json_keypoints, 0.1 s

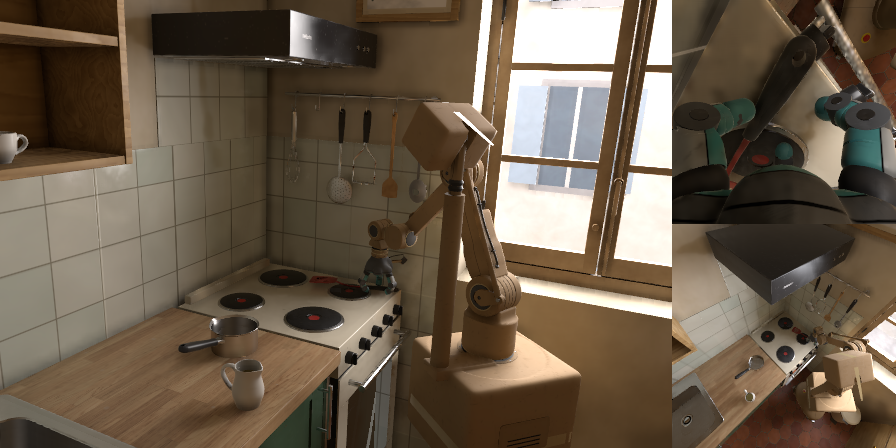R 489 155 941, 4 -2 -100, -87 50 -4, 67, tips 0 -42 116, 38 22 117, -38 22 117. Camera -1180 927 1628, 91 -33 -24, -33 -94 4
{"arm": {"points": [484.3, 157.1, 1060.4, 526.7, 133.7, 942.4, 451.6, 176.7, 938.7], "thumb": [0.0, -42.3, 115.9], "index": [38.5, 22.2, 117.1], "middle": [-38.5, 22.2, 117.2]}}

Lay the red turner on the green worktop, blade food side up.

{"arm": {"points": [484.9, 149.7, 1060.9, 521.0, 129.4, 943.2, 461.6, 162.7, 939.1], "thumb": [0.0, -35.3, 110.9], "index": [28.5, 16.2, 109.1], "middle": [-28.4, 16.2, 109.2]}}
